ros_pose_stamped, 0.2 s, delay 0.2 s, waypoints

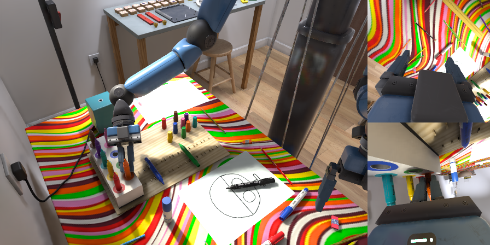R 637 -233 89, 55 63 -54, -76 65 0, 14. L 508 281 249, 34 9 -94, 26 -97 0, 94. Base. Camera 905 205 711, -57 -47 -67, -64 77 0
right_pose: {position: {x: 0.6371, y: -0.2328, z: 0.0887}, orientation: {x: -0.366, y: 0.798, z: 0.198, w: 0.436}}
right_gripper: {position: 0.0145}
left_pose: {position: {x: 0.5075, y: 0.2811, z: 0.2491}, orientation: {x: -0.976, y: -0.130, z: -0.175, w: 0.023}}
left_gripper: {position: 0.0940}
base: {forward: 0.0000, left: 0.0000, turn_left: 0.000}

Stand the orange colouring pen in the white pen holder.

right_pose: {position: {x: 0.6378, y: -0.2323, z: 0.0871}, orientation: {x: -0.367, y: 0.801, z: 0.195, w: 0.431}}
right_gripper: {position: 0.0265}
left_pose: {position: {x: 0.5072, y: 0.2813, z: 0.2502}, orientation: {x: -0.976, y: -0.130, z: -0.175, w: 0.023}}
base: {forward: -0.0005, left: 0.0001, turn_left: 0.000}
